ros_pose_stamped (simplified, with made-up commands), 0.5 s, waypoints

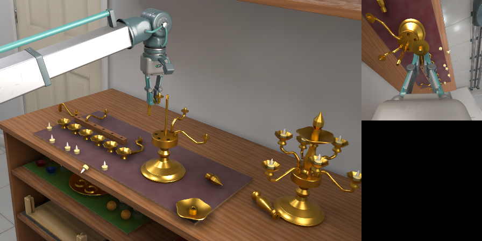R 895 -201 279, -1 -2 -100, -94 34 1, 7. Base. Camera 53 -962 721, 72 56 -41, 63 -77 7
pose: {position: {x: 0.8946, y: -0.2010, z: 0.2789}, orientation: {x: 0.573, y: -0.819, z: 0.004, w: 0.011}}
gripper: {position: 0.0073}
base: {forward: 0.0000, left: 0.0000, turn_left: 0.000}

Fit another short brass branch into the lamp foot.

pose: {position: {x: 0.9206, y: -0.2569, z: 0.2920}, orientation: {x: 0.496, y: -0.868, z: 0.007, w: 0.014}}
gripper: {position: 0.0000}
base: {forward: 0.0000, left: -0.0002, turn_left: 0.000}
